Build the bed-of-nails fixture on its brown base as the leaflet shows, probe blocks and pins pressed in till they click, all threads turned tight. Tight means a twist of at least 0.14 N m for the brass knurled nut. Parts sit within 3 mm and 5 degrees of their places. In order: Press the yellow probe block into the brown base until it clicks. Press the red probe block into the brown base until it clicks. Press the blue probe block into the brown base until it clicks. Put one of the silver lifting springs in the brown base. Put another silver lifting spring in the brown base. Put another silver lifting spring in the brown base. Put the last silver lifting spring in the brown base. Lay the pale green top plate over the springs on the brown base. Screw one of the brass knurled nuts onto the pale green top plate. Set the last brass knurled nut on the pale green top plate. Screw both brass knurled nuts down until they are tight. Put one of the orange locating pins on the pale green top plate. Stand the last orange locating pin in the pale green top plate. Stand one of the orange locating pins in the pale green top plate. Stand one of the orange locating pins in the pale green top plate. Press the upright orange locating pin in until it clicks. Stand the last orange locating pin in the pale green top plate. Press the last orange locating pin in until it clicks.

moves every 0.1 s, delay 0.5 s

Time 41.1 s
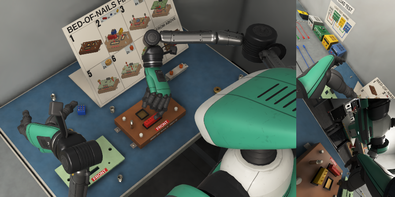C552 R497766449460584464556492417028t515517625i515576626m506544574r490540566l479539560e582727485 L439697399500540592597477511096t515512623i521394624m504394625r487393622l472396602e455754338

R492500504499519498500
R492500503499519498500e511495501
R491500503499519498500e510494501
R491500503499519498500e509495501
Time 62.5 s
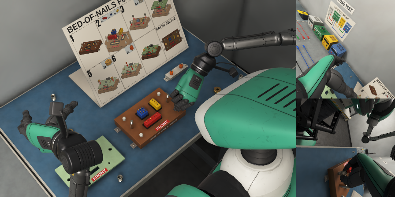C552 R519774458450586507480496402004t515532624i516557626m507545563r490543556l478542551e627720479 L439696399500540592597477511096t515512623i521394624m504394625r487393622l472396602e456754338

hold
hold
hold
Rt501506498i501494498
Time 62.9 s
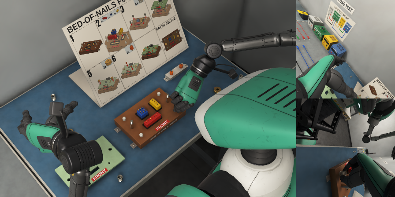C552 R519775458450586507480496402004t515532624i516557626m507545563r490543556l478542551e627720480 L439696399500540592597477511096t515512623i521394624m504394625r487393622l472396602e456754338

Rt501500500i500499500
Rt500499500i500501500
Rt500499500i500502500
Rt500498500i500502500
Rt500497500i500503500
Rt500492500i499510500m500499504r500500503l501498502
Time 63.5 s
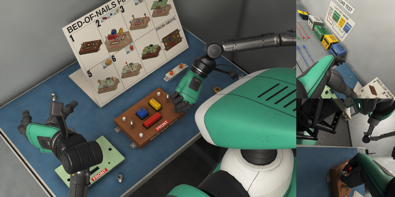C552 R519775458450586507480496402005t515531624i516557626m507545563r490543556l478542551e627720479 L439696399500540592597477511096t515512623i521394624m504394625r487393622l472396602e456754338

Ri499511500r500499504l500499503
Rt500497500m500499508r500498507l500498506
Rl500500504
Rm499500506r500500504l500500502
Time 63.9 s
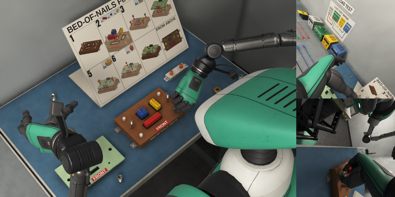C552 R519775458450586507480496402008t515529624i516559626m507545563r490543556l478542551e627720479 L439696399500540592597477511096t515512623i521394624m504394625r487393622l472396602e456754338

Rm500500502r500500502l501500502
Rm500500502r500500502
hold
R500498500r500500501l500500501
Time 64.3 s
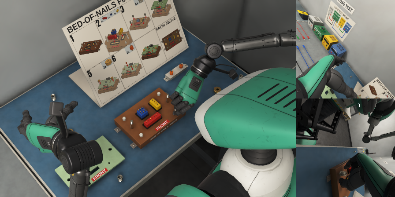C552 R519775458450586507480496402019t515522624i515570626m507543569r490541562l478540556e627720479 L439696399500540592597477511096t515512623i521394624m504394625r487393622l472396602e456754338

R500496500
R500492500l500499501
R500487500
R502483501499501500500
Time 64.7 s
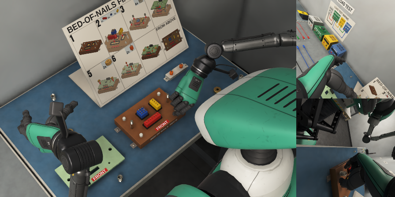C552 R519775458450586507480496402019t515523625i515571626m507543573r490541565l479540558e627720479 L439696399500540592597477511096t515512623i521394624m504394625r487393622l472396602e456754338

R507480503499502500500
R517483510500506500500
R529492519500510499500
R538499524500513498500
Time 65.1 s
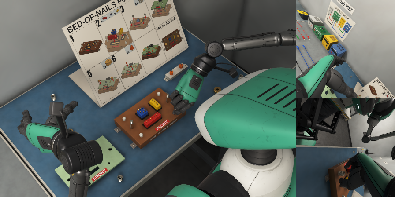C552 R519772458450586507480496402019t515523625i515571626m507543574r490541566l478539559e628720479 L439696399500540592597477511096t515512623i521394624m504394625r487393622l472396602e456754338

R542501526500514498500e540501468
R543501527500515498500e538503465
R542502527500515498500e533504464
R541501527500514499500e529503464
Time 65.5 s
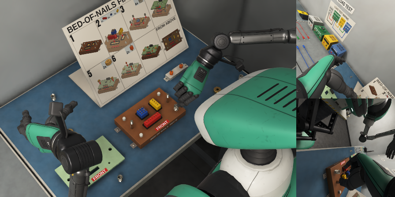C552 R526766463451587511471495404019t515523625i515571626m507543574r490541566l478539560e636718474 L439697399500540592597477510096t515512623i521394624m504394625r487393622l472396602e456754338

R543502526499514498500
R543501527499515498500
R542501528500515498500
R541501527500514498500
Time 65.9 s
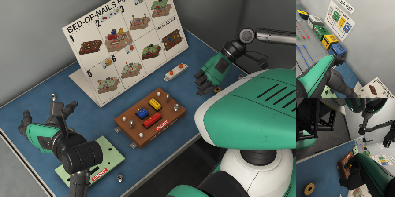C552 R544766474456588521451496413019t515523625i515571626m507543574r490541566l478539560e652719459 L439696399500540592597477510096t515512623i521394624m504394625r487393622l472396602e455754338

R540502526500514498500
R533506521500512498500
R522513514500508498500
R511516508e501503497
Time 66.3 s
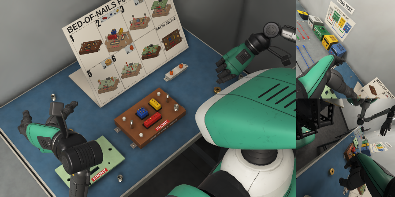C552 R563767486463588528434496425019t515523625i515571626m507543574r490541566l478539560e661720445 L439696399500540592597477510096t515512623i521394624m504394625r487393622l472396602e456754338

R503512503
R500506501
R500503500
hold
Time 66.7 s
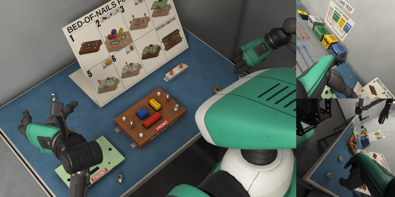C552 R577770495470589534422498438019t515523625i515571626m507543574r490541566l478539560e665719437 L439696399500540592597477510096t515512623i521394624m504394625r487393622l472396602e456754338

hold
hold
hold
hold
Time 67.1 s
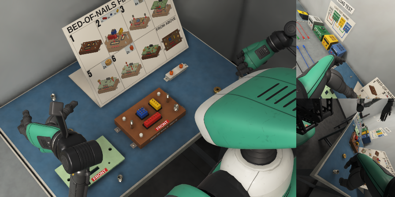C552 R578774496471590534422498438019t515523625i515571626m507543574r490541566l478539560e664720437 L439696399500540592597477510096t515512623i521394624m504394625r487393622l472396602e456754338

hold
R500506499500501500500
R499513498499501500500
R499516498
R500515499
R500512500
R500508500500500501500
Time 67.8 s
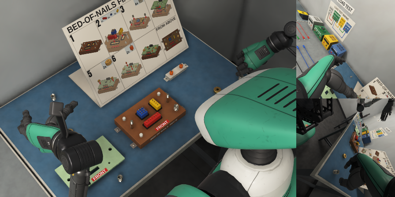C552 R578774496471590534422498438019t515523625i515571626m507543574r490541566l478539560e664720437 L439696399500540592597477511096t515512623i521394624m504394625r487393622l472396602e456754338

hold
hold
hold
Rt500506500i500493500
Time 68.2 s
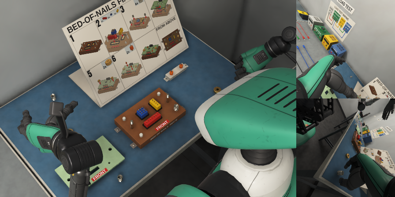C552 R577781495471590533421498439019t515523625i515571626m507543574r490541566l478539560e664720438 L439697399500540592597477511096t515512623i521394624m504394625r487393622l472396602e456754338

R500500500
Rt500505500i500493500
Rt500505500i501492500
Ri501493500
Rt500504500i501492499m500500501
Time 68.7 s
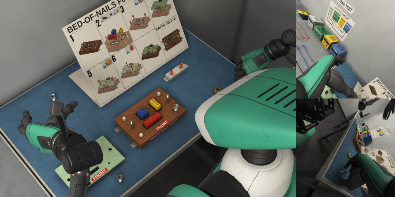C552 R577782495471590533421497439019t515523625i515571626m507543574r490541566l478539560e664720438 L439696399500540592597477511096t515512623i521394624m504394625r487393622l472396602e456754338

Rt499501499
Rt500505498i500494498m500501500
Rt501511497i501491497m500500497r500500497l501501498
Rt502514496i502489496
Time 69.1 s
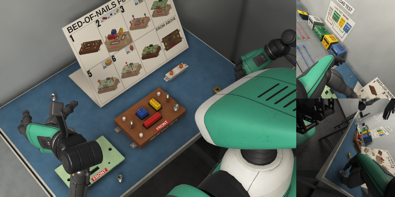C552 R577782495471590533421497439007t515530625i516561626m507543574r490541566l478539560e664720438 L439696399500540592597477511096t515512623i521394624m504394625r487393622l472396602e456754338

Rm500500497r500500497l501501497
Ri502488496m500500497r500500497
Rt501512497m500500497l500500498
Rt501511497m500500497r500500497l500500498
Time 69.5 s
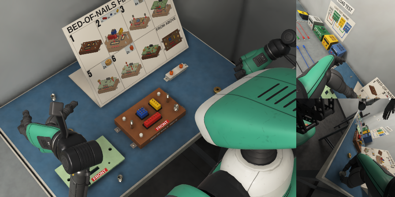C552 R577782495471590533421497439005t515531624i516557626m507544574r490541566l478539559e664720438 L439696399500540592597477511096t515512623i521394624m504394625r487393622l472396602e456754338

hold
R499493500t501512497m500500497r500501497l500501498
R497480500
R486474497500497500500m500500497r500501498l500501498
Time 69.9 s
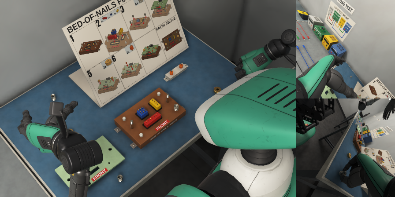C552 R577782495471590533421497439003t515532624i516557626m507544569r490541561l479540556e664720438 L439696399500540592597477510096t515512623i521394624m504394625r487393622l472396602e456754338

R470476492500493500500
R456482488500491500500m500501498r499501498l500501498
R449489486500490500500
R448494485500489500500
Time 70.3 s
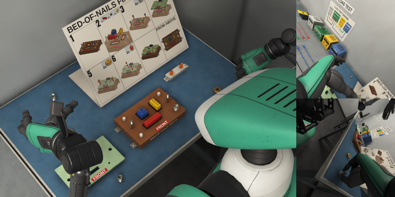C552 R577778495471590533421497439004t515532624i516557626m507544566r490541558l478541553e664720438 L439696399500540592597477511096t515512623i521394624m504394625r487393622l472396602e456754338

R448494484500489500500
R448494484500489500500
R448494484500489501500
R447495484500489501500
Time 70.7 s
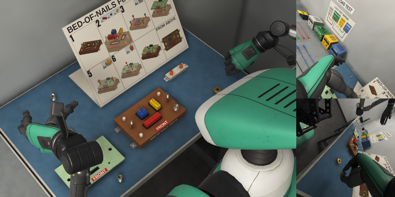C552 R560771491467590529429497430004t515532624i516557626m507545564r490542556l478542551e659719449 L439696399499540592597477511096t515512623i521394624m504394625r487393622l472396602e456754338

R447494484500489501500
R448494484500489501500
R449494485500489500500e449495527
R455499487500491500500
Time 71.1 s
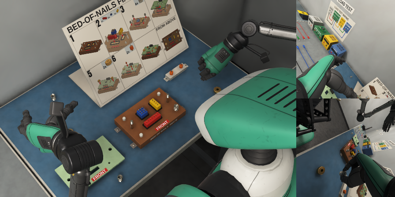C552 R538769484463590524442498419004t515532624i516557626m507545563r490542556l478542551e645718467 L439696399499540592597477511096t515512623i521394624m504394625r487393622l472396602e456754338

R466507490500493501500
R480513493500496501500
R492511497
R499507499
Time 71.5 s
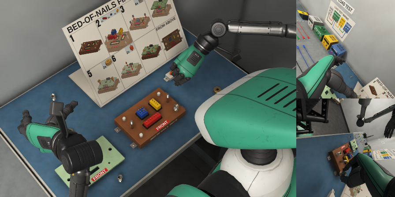C552 R515767477460590517456497410004t515532624i516557626m507545563r490542556l478542551e624718481 L439696399499540592597477511096t515512623i521394624m504394625r487393622l472396602e456754338

R501504500
hold
Rt503512496m500500499r500501500
hold
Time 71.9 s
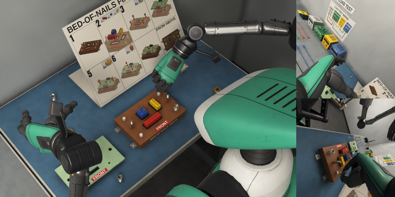C552 R505770474459590514462497407004t515532624i516557626m507545563r490542556l478542551e614718485 L439697399500540592597477511096t515512623i521394624m504394625r487393622l472396602e455754338

hold
hold
Rt500511497
hold
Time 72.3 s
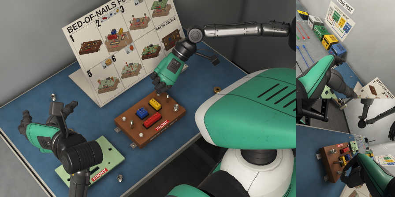C552 R505772474458590514462497408004t515532624i516557626m507545563r490542556l478542551e614718485 L439696399500540592597477511096t515512623i521394624m504394625r487393622l472396602e456754338

hold
R500501499
R500503499
R500504499
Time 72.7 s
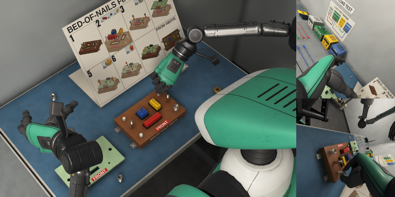C552 R505772474458590514462497408004t517532624i516557626m507545563r490543556l478542551e614718485 L439696399500540592597477511096t515512623i521394624m504394625r487393622l472396602e456754338

R499505499499500501500
R500505499
R500505500
R500504500
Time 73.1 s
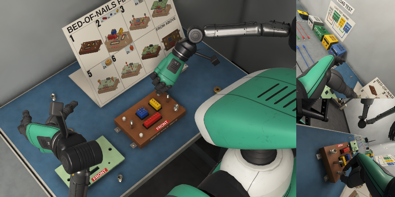C552 R505772474458590514462497408004t516532624i516557626m507545563r490543556l478542551e614719485 L439696399500540592597477510096t515512623i521394624m504394625r487393622l472396602e456754338

R500504500
hold
R500501500
hold
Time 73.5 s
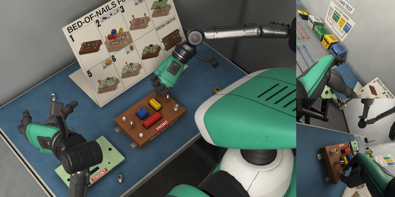C552 R505774474458590513462496408004t516532624i516557626m507545563r490543556l478542551e614719485 L439696399500540592597477511096t515512623i521394624m504394625r487393622l472396602e456754338

hold
Lm500501500
Li498500500m500515500r500508501l500501501
Li496500500m500547485r500538496l502520507
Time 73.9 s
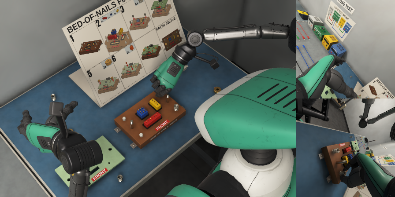C552 R505776474458590514462496408004t516532624i516557626m507545563r490543556l478542551e614720485 L439696399500540592597477511096t515512623i521394624m504394625r487393622l472396602e456754338

Li495500500m501554465r502562471l505552498
Lm502539454r502552451l507561471
Li498500500m502516466r503524452l505539452
Lr501504474l502512465
Ll500499484
Lr500500498
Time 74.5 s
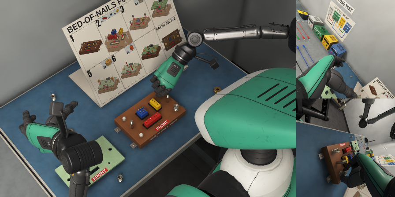C552 R505776474458590514462496408004t516532624i516557626m507545563r490543556l478542551e614720485 L439696399500540592597477511085t515512623i518395624m504430617r487421620l473410608e456754338

Rt501506498i501494498 L500501500499502500500t500495501i500505501m500500499l500499497e499499495
Rt499500500i500499500 L501503500496506500500t500489502i500511502e498496486
Rt500499500i500501500 L502505500494510500500t500488501i500512501e496494481
Rt500499500i500502500 L502507500492513500500t500488500i500513500e496492479
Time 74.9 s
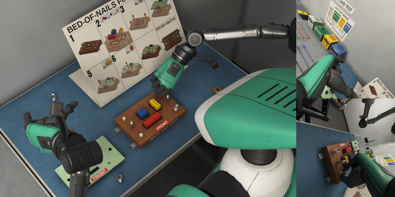C552 R505776474458590514462496408004t516532624i516557626m507545563r490543556l478542551e614720485 L439696399500540592597477511072t515512623i515395624m506456575r490460567l479462564e456754338

R500499500t500498500i500502500 L503510500490515500500t500490500i500511500e496490477
R500495500t500497500i499503500 L503509501490516501500t500489500i500512500e496486474
R501492500t500492500i499510499m500499504r500499504l501498502 L503509501490516500500t500488500i500512500e496483472
R501488500t500491500i499512499l500499503 L503509500489515500500t500490500i500512500e496480473
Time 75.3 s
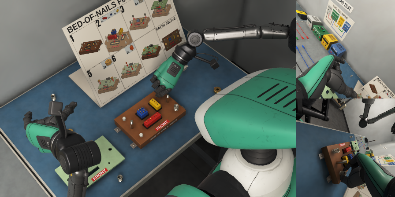C552 R505775474458590513462496408006t515531624i516558626m507545563r490543556l478542551e614720485 L440697399505544590597478506059t515504625i515403625m506456574r490460566l478461560e455752333

R501481500t500494500m500499508r500498507l501498506 L504509501489516501500t500491500i500505500e497479475
R501476499t500499500l500499504 L504509502490516501500t500492500i500505500e497478478
R503470498m499500506r500501503 L503509502490516500500t501491498i501513497m500500499r500500499l501500499e498478481
R507465498r500500502l500500502 L503510501490516500500t500500499i500502500m499500500l501500500e498478487
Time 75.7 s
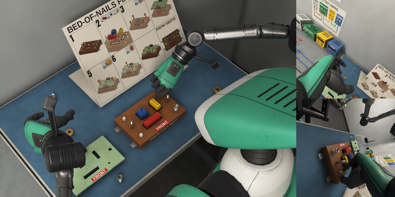C552 R505775474458590514462496408010t515528624i515561626m507545563r490543556l478542551e614719485 L442702399523556579597478487038t515490625i515419626m506456574r490460566l478461560e453747322

R509465498r500500502l501499502 L504509501490515500500t500496499i500503499m499500500e497479493
R508472497l501500502 L505510502490515500500t499501501i499495501m500500501e496482499
R505482498m500500501r500499501 L504510503489516500500e496485504
R502492500 L504510503489516501500e496485507
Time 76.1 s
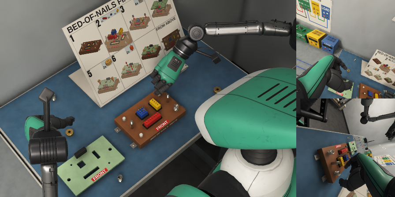C552 R505766474458590514462496408022t515521624i515572625m507543571r490541563l478539557e615717484 L444707399540568562592475469021t515479625i516429625m506456574r490460566l478461560e451737313

L505510503490516501500e496485508
L505511503490515500500e496486508
L505510503489515500500e496485509
L505511503489516501500e496485511
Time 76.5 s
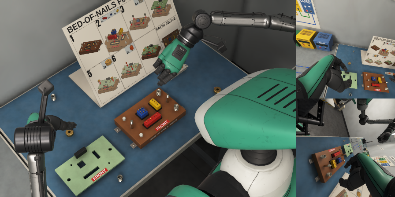C552 R508753473457589514462496408021t515522624i515573625m506543573r490541565l479539559e618714483 L446711399552576540582468453017t515476624i516432625m506456574r490460566l479461560e450730312

L506511503490516501500e496486513
L506511503490516500500e497487512
R500499500 L506510503490515500500e497486514
L506511502489515501500e498485513
